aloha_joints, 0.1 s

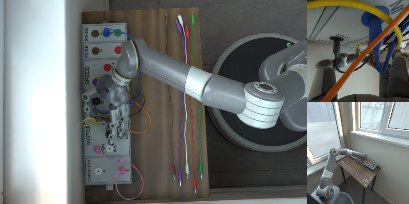R joints -12 42 -58 96 74 83 143, 761 -164 76, 73 37 -57, -41 91 7, 3, tips 0 -16 160, 30 93 177, 0 10 161, -30 94 177. Torso joints 506. Base. Camera 614 12 1373, -4 -11 -99, -90 43 -1
[-0.216, 0.727, -1.006, 1.677, 1.297, 1.454, 2.487, 0.02, 0.000, -0.016, 0.160, 0.030, 0.093, 0.177, 0.000, 0.010, 0.161, -0.030, 0.094, 0.177, 0.506, 0.000, 0.000, 0.000]

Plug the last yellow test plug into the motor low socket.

[-0.202, 0.734, -0.991, 1.674, 1.291, 1.477, 2.499, 0.00, 0.000, 0.005, 0.145, 0.030, 0.093, 0.177, 0.000, -0.020, 0.139, -0.030, 0.095, 0.177, 0.506, 0.000, 0.000, 0.000]
